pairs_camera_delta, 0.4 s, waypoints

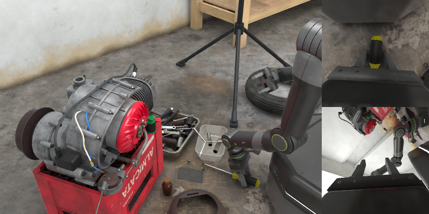R 425 -98 1498, -64 26 -72, 41 91 -4, 58. L 360 303 1449, 37 85 38, -49 52 -70, 50. Camera 1117, -4 -82 -58

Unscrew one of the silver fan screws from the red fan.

R: position x=+0 y=+0 z=+0 | L: position x=-7 y=-44 z=-32 rotation rx=+1.2 ry=-1.7 rz=+0.5 grip=-31
